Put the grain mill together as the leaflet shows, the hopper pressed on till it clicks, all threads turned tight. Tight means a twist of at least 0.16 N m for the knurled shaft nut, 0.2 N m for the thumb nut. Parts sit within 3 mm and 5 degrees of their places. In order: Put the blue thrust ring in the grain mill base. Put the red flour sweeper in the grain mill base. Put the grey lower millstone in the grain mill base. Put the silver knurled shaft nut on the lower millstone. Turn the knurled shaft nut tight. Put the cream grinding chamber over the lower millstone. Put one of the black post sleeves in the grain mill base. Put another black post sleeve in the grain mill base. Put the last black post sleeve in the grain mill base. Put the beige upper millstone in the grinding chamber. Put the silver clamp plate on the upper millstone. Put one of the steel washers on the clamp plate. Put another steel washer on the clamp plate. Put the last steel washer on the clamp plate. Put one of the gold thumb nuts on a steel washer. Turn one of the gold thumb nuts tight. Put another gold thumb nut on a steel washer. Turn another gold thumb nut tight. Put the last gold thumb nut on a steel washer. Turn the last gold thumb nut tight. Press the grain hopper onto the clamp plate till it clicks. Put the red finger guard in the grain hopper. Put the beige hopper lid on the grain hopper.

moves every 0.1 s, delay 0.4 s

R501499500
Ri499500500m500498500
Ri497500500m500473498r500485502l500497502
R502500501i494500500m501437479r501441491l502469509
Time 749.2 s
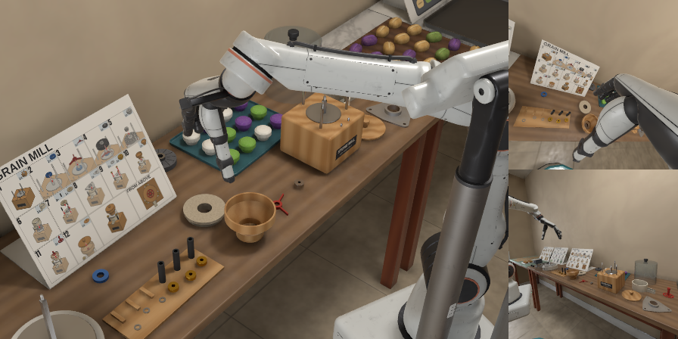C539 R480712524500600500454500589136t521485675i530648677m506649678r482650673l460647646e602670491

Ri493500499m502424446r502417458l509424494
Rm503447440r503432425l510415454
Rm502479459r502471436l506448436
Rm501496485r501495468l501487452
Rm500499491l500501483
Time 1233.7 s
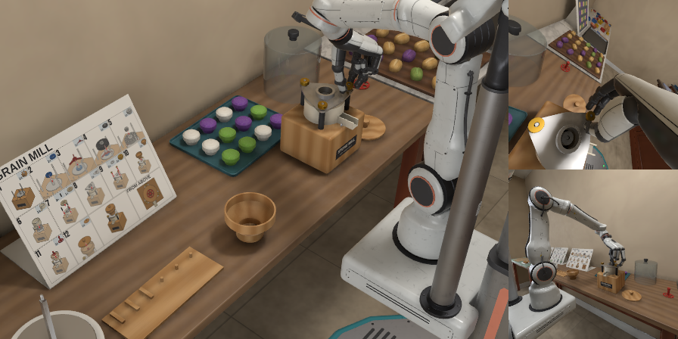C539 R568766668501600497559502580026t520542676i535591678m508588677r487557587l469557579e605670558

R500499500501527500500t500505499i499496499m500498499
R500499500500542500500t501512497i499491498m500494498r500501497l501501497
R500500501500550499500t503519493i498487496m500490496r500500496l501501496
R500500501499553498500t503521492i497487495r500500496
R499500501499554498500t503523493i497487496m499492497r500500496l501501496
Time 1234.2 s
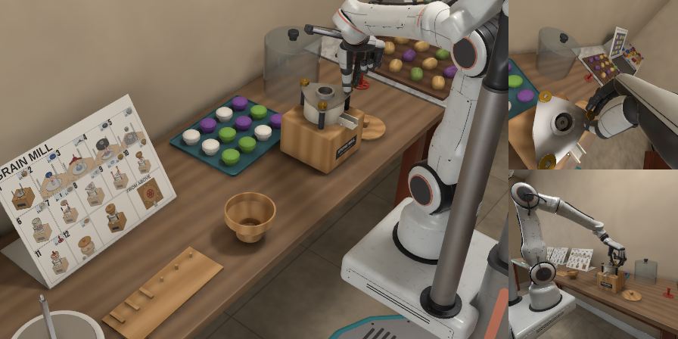C539 R568765668501600498545501589019t521547677i534587678m509587678r486557594l469555585e609670553

R500500502499554499500r500500496
R501499502499551499500r500501496l501501497
R501500501498545499500t504522493m500492497r500501496l500501497
R501500501498533500500t503513497i499493498m500496499r500500499l500500499
R501500501499516500500t500501500i500499500m500499500r500499502l500499501
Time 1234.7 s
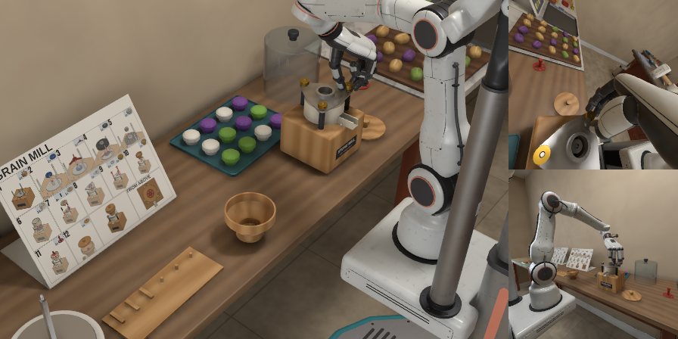C539 R567765668500600500599500513015t520548677i534585679m508584677r486557587l470557579e592673577

Rt500499500i500501500m500501500
R501500500t501499500i500502500l501500502
Rt501498499i499502499m500502499
Rt501498500i500503500m500503500
Rt501496500i500505500m500505500r500500502l500499502
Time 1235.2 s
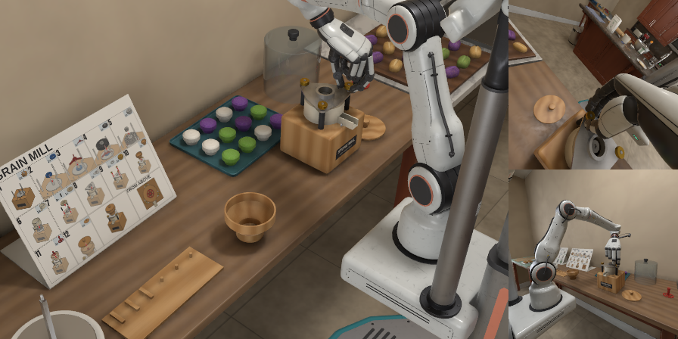C539 R567765668501600499594499465018t519546677i534586679m508585678r486556587l469557578e586679589

Rt502498500i500503500m501505500r500500503
Rm501502500r500501505l500500502
Rr500500503l500500502
Rr500500503l500500502
Rl500500502
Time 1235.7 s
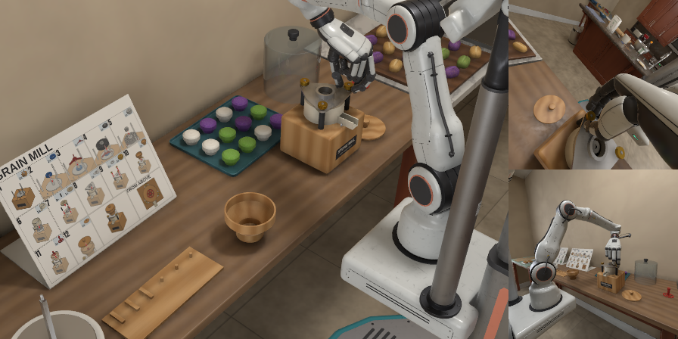C539 R567765668501600499594499465026t520543677i534590679m508589678r486556588l470556580e586679590

Rl501500502
hold
R501499499500496500500l501499501
R500499499500485501500
R500499498500472501500
R501498498500459501500
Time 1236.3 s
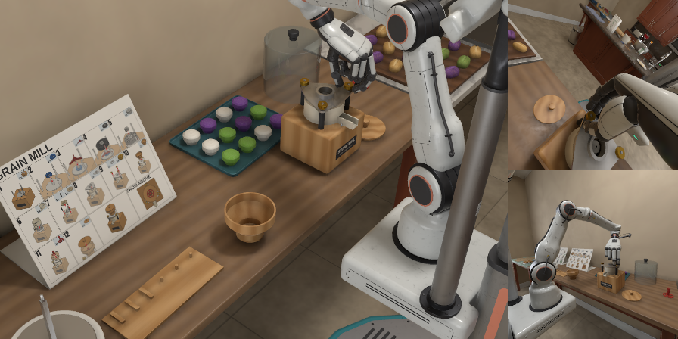C539 R567765668501600499594499465027t521543677i534591678m509590678r486557593l470556584e586679590

R501498498500450500500
R501498497501446501500
R500499497501447501500
R501499498501448501500
R501498499502450502500t500503500i500496499m500498500
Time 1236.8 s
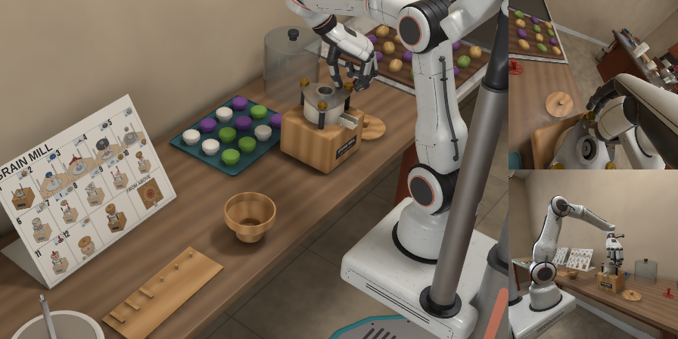C539 R567765668501600497597500524027t521543677i534591678m509590678r486556594l470555584e593673575

R502498499502458502500t500505500i500493499m500496500
R502498499502469501500i500494500m500495500
R501499499502492501500t500504500i500501500m500495500
R500499499501516501500t500501500i499499500m499500500
R499500500500535500500t500508497i499495498m500497498r499501499l500500499
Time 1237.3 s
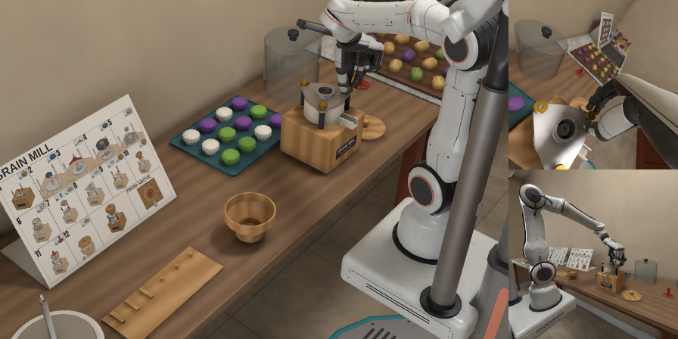C539 R567766668501600497545502589023t521544677i534588678m509589678r486556594l470555584e607670556

R500500501500547499500t502515495i498489497m500493497r500500496l500500496
R500500501500552498500t502520493i498487496m500491496r500500496l501501496
R500500501499553498500i498489497r500500496l501501496
R500500501499555499500t503520494r500500496l501501496
R500500501499554499500r500500496
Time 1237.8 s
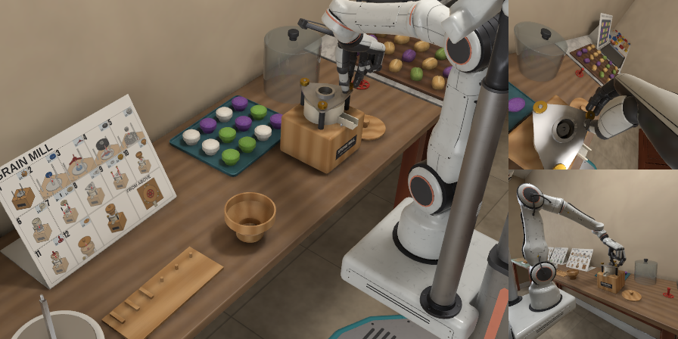C539 R567765668500600499568501574017t521548676i534586678m509586677r486557592l470555583e605670559

R501500501498549499500r500501496l500501497
R501500501498540499500t503516495i498491497m499493497
R501500501499523500500t501506498i499497499m500497499r500500501l501500500
R501500500499507500500t500499500i500501500m500501500l500499502
R501499499499489501500t501498500i500501500
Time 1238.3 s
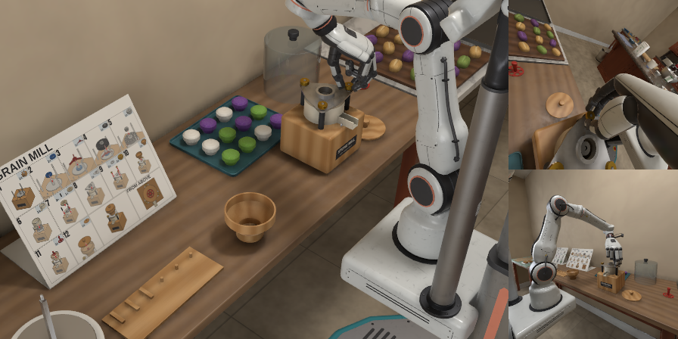C539 R567765668501600500599499485016t520548676i534585678m509585677r486557585l470557577e588676584

R501500499499474501500t501498500i500502500m500502500r500500501l500500501
R501499499500460501500t500498500i500502500m500502500
R501499498500451500500t500498500i500502500m500503500
R501498497501447501500
R501498498501446501500m500500499
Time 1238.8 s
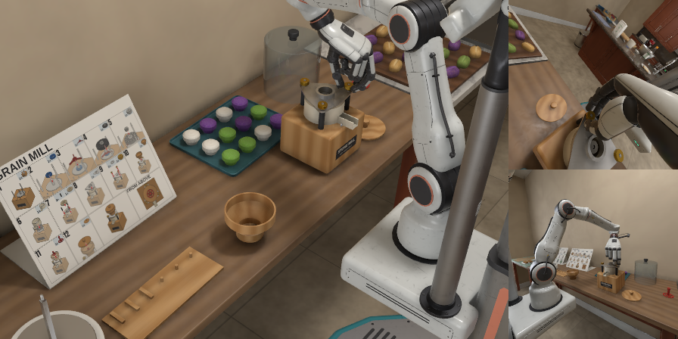C539 R567765668500600498599499483020t521545676i534587678m509587677r487557586l469557578e588677585

R501498498501448501500i500502500m500499500r500500502l501500501
R501499498501450502500t501501501i500497500m500500501r499500507l500499507
R501498498502457502500t501504501i500494500m500497501
R502498499502466502500m500496500l500499504
R501499500502487501500t500506500i499499500m500495500
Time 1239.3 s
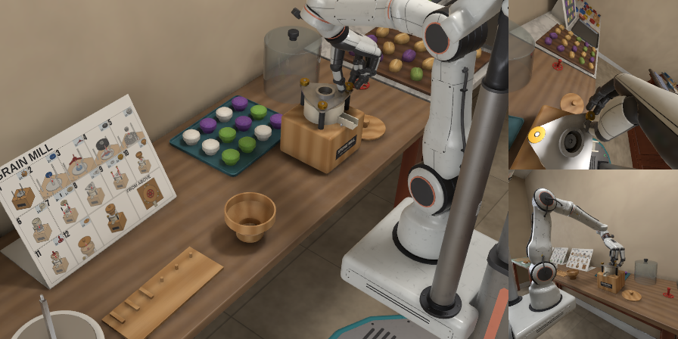C539 R567766668501600497576501565024t521544676i534589678m509589677r487557587l470557578e600671566

R501499500502512500500t500503499i499496499m500499500
R500499500501533500500t500511496i498492497m500497498r500501498l501500498
R500500500500545500500t502518494i498488496m500493496r500500496l501501496
R499500501499551499500t503522493i498487496m500491496r500500496
R500499501499553498500r500500496l501501496
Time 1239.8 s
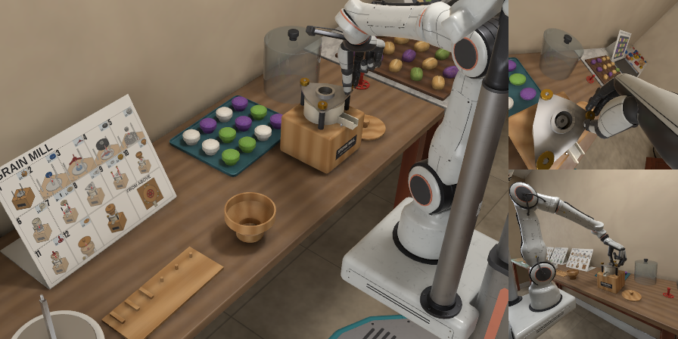C539 R568765668501600498532501595018t521547678i534587679m509586678r486557594l469555585e610670549

R500499502499555498500r500500496l501501497
R500499502499554499500r500501496l501501497
R501500501499549499500r500501496l500501497
R501500501499543499500t505519494i497490497
R501499501498528500500t502509498i499495499m500497499r500500499l501500500
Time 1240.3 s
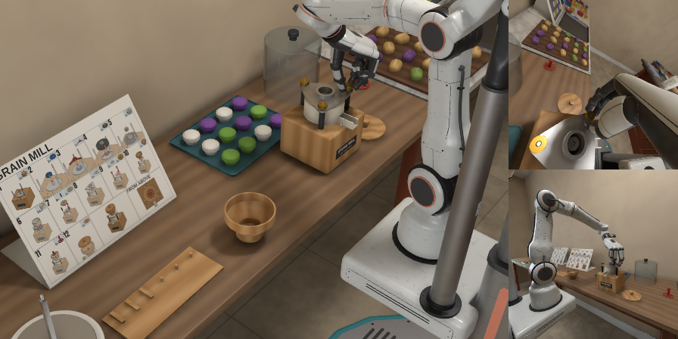C539 R567765668500600500593500536015t520548677i535585678m509585677r486557588l470557579e598671568

Rt500499500i501500500m500501500r500499502l500499502
R502499500499492501500i500501500
R501499500500477501500t500498500i500502500m500501500l500500501
R501499499500463501500t500498500i499502500m500502500
R501499498500452500500t500497500i500504500m500504500
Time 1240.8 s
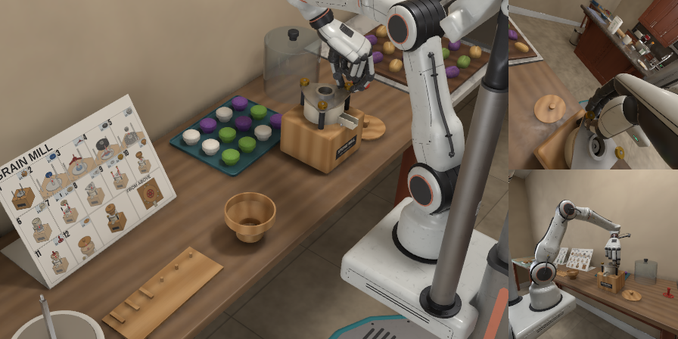C539 R567765668501600498594499465017t519547677i535585679m509586678r486557585l470557577e586679589

R501499497501448501500t500497499m500504499
R500499497501447501500t500497500m500501500
R501499498501447501500t500498500m500499500
R501499498501448501500t502500500i499498499m500501500r500500506l501498505
R502499498501455502500t502505500i499492499m500496500r500500508l501498507
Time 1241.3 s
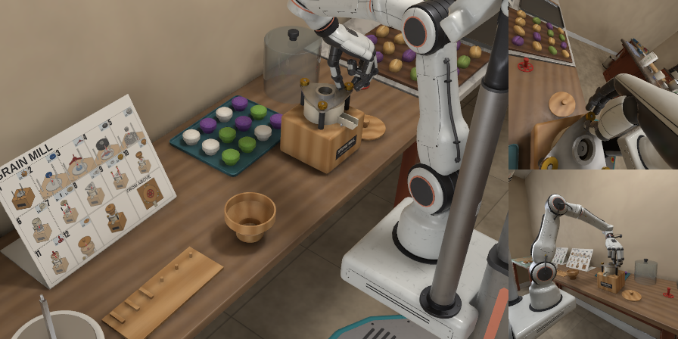C539 R567765668501600497594500535025t520543676i535589679m509591677r486557586l469557578e595672572

R502498498502462502500
R501498499502482501500t500504500i500499499
R501499499502508501500t500501500i499501499m500495500
R500500500501529501500t500499500m500499500
R500499501500543500500t501507498i499493499m500497498r500501498l500500498
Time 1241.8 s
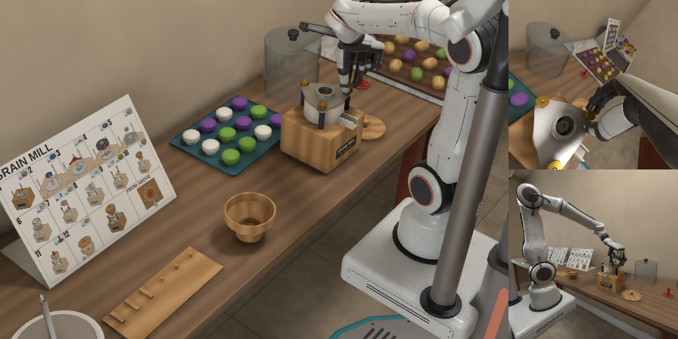C539 R568766668502600497531502595020t521545676i534586679m509588678r486556594l470555584e610670550

R499500501499551499500t502516496i499489498m499495497r500500496l501500496
R499501501499553498500t502521493i498488496m499492496r500500496
R499501501499553498500i498489497r500500496l501501496
R500501501499555498500t504520494m500492497r500500496l501501496
R501500501498551499500i498489497r499500496
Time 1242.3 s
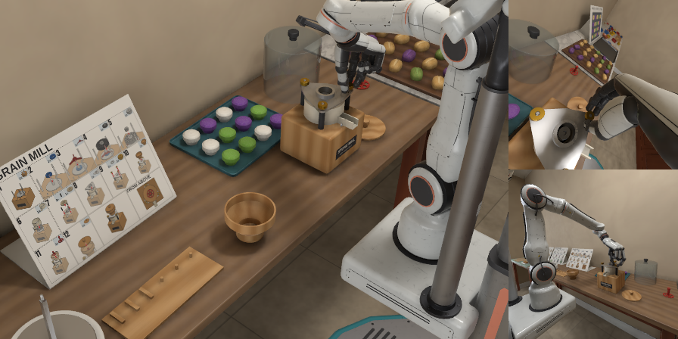C539 R568765668500600499576501565017t521547676i534585678m509585677r486557592l470555583e603670562

R501501501498545500500r499501496l500501497
R501501501499530500500t502510497i499494498m500496498r500500499l500500499
R501501501499514500500t500500499i500501500m499500500r501500502l500500502
R501500500499503500500t500499500m500501500
R501500500t501498500i500502500m500501500r500500502
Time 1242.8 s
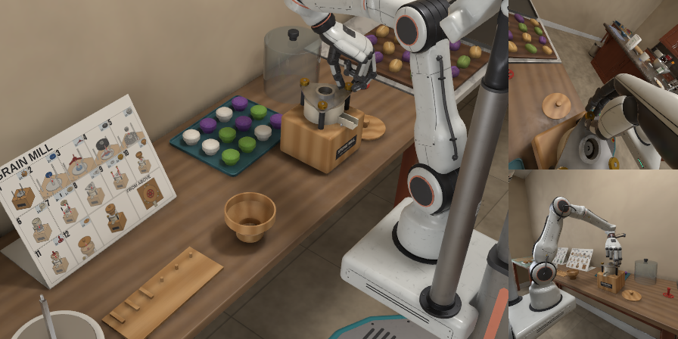C539 R567765668501600499597499477015t520548676i534584678m509585677r486557586l470557577e587677586

Rt501498500i500502500m500502500
Rt501498500i500503500m500502500
Rm500502499
hold
Ri499502500m500501501r499500503l500499502
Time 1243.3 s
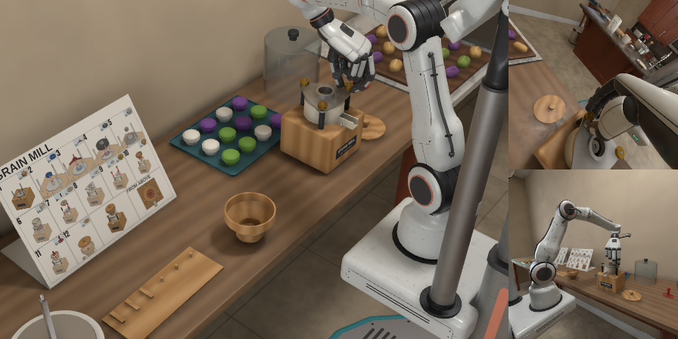C539 R567765668501600499594499465020t519545676i535587678m509587677r487557588l470557579e586679589

Rt501499500l500500502
Rt501499501m500501501r500500503l500500502
Rt501499501r500500503l500500502
Rl500500502
Rt501500500l500500502
R501500499500493500500
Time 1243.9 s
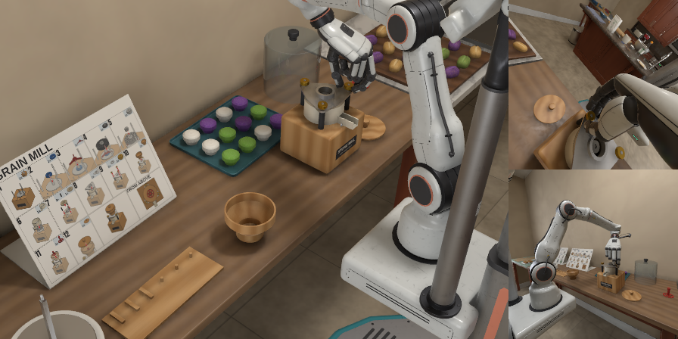C539 R567765668501600498594499465025t520543676i534590678m509589678r486557591l469556581e586679590

R500500499500480500500l501499501
R500499498500466501500
R500499497500454501500
R501499497500448501500
R501499498501446501500t499499500
R501499498501447501500
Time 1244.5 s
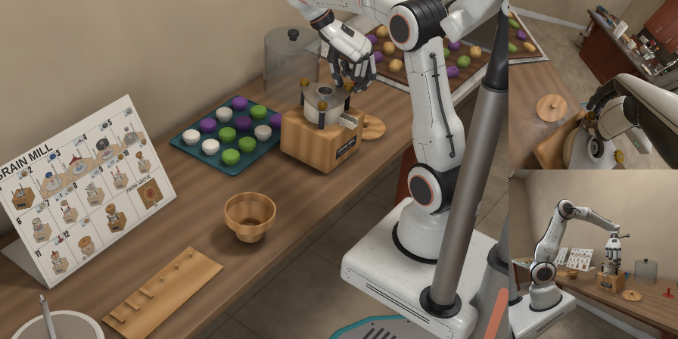C539 R567765669501600498599499485025t522544676i534590678m509590678r486556593l470556584e588676583

R501499498501449501500
R501499498502453501500t500504500i500494499m500495500r500501501
R502499498502461502500
R502499499502477502500t500504500i500494500m500495500
R501499500502502501500t499500500i500501500m500501500
